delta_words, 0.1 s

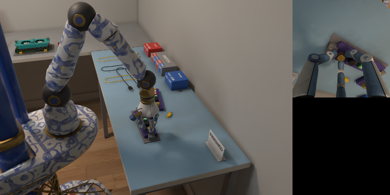R 20 761 901, 6 100 4, -28 -2 96, 24, tips 0 -20 146, 17 10 147, -18 9 147. Base. Camera 806, 1 55 83, 100 -1 0

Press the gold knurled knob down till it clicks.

R right 0 open 3t500499500i501501500m499501500 B500500500
